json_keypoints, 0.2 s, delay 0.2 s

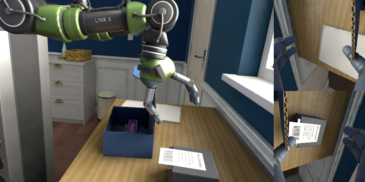R 567 -83 199, 47 23 -85, 72 46 52, 90, tips 0 -55 146, 12 53 147, -12 53 147. L 441 250 198, 51 14 -85, -84 -13 -52, 90, tips 0 54 145, 12 -53 147, -12 -53 147. Base. Camera 646 -591 378, -34 90 -27, 93 37 6
{"right": {"points": [510.3, -109.8, 300.8, 527.2, -107.6, 169.8, 606.8, -57.4, 227.4], "thumb": [0.0, -54.8, 145.6], "index": [11.5, 52.7, 146.9], "middle": [-11.5, 52.7, 146.9]}, "left": {"points": [379.7, 233.7, 300.3, 394.7, 242.7, 169.5, 486.9, 257.2, 227.0], "thumb": [0.0, 54.1, 145.1], "index": [11.5, -52.6, 146.7], "middle": [-11.5, -52.7, 146.6]}, "base": [0.0, 0.0, 0.000]}

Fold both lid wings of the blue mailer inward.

{"right": {"points": [479.7, -114.3, 301.1, 494.9, -106.3, 170.3, 573.6, -56.8, 228.4], "thumb": [0.0, -54.1, 145.7], "index": [11.5, 53.0, 146.9], "middle": [-11.5, 53.0, 146.9]}, "left": {"points": [354.2, 216.6, 300.5, 371.3, 220.8, 169.9, 462.6, 235.8, 228.0], "thumb": [0.0, 53.8, 145.0], "index": [11.5, -52.9, 146.7], "middle": [-11.5, -52.7, 146.5]}, "base": [-0.1, 0.0, 0.000]}
